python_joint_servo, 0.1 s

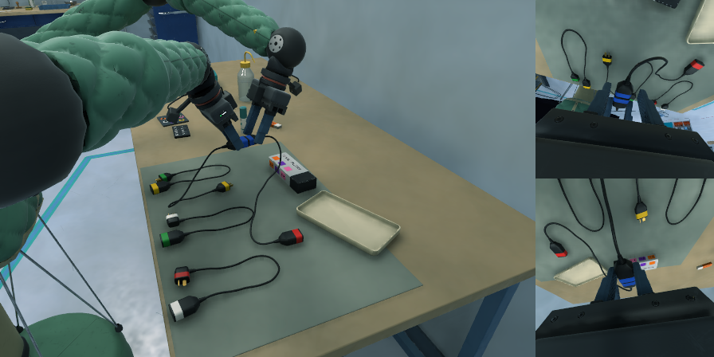R joints 122 42 -111 124 -94 68 -112, 688 -91 166, 41 11 -91, -25 97 0, 29. L joints 120 15 -118 86 -35 83 70, 737 -79 172, -41 -10 -91, 25 -97 0, 47. Torso joints 534. Camera 575 -846 532, 21 82 -53, 97 -25 -1
right.servo_j([2.135, 0.736, -1.938, 2.172, -1.636, 1.180, -1.951])
right.gripper.move(0.029)
left.servo_j([2.092, 0.261, -2.057, 1.507, -0.612, 1.441, 1.218])
left.gripper.move(0.047)
torso.move(0.534)

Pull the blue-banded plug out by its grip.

right.gripper.move(0.000)
left.servo_j([2.087, 0.260, -2.058, 1.512, -0.615, 1.434, 1.221])
left.gripper.move(0.007)
